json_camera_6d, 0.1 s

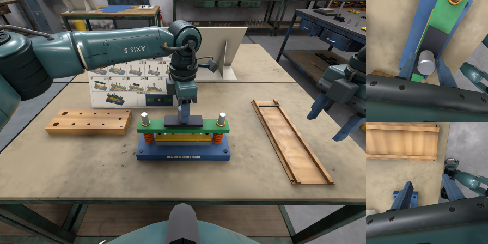R 331 6 383, 0 74 68, 26 65 -71, 62. L 1 -28 500, 0 73 69, 19 67 -71, 43. Base. Head 0 43. Camera 478, 0 -73 -68
{"right": {"position": [0.331, 0.006, 0.383], "rotation": [0.967, -0.174, 0.188, 0.256, 0.655, -0.711], "gripper": 0.062}, "left": {"position": [0.001, -0.028, 0.500], "rotation": [0.981, -0.134, 0.142, 0.195, 0.673, -0.713], "gripper": 0.043}, "base": [0.000, 0.000, 0.000], "head": [-0.001, 0.752]}

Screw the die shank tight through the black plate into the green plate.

{"right": {"position": [0.331, 0.006, 0.383], "rotation": [0.967, -0.174, 0.188, 0.256, 0.655, -0.711], "gripper": 0.062}, "left": {"position": [0.001, -0.028, 0.500], "rotation": [0.981, -0.133, 0.141, 0.194, 0.673, -0.713], "gripper": 0.005}, "base": [0.000, 0.000, 0.000], "head": [0.000, 0.752]}
